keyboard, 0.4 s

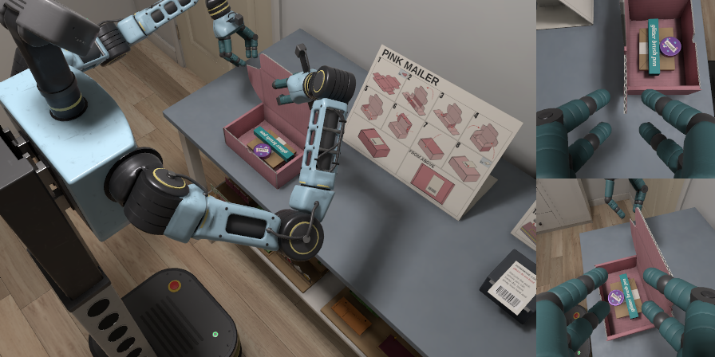R 18 851 914, -38 63 67, 89 5 46, 32, tips 19 -24 131, 19 24 131, -19 24 131, -19 -24 131. L -104 964 1159, 41 84 -35, -74 9 -66, 28, tips 19 22 131, 19 -22 131, -19 -22 131, -19 22 131. Base. Camera 1981, -3 80 60, 100 4 0

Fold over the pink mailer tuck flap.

R> d37 f29 w29 i7 q10 l1 x1
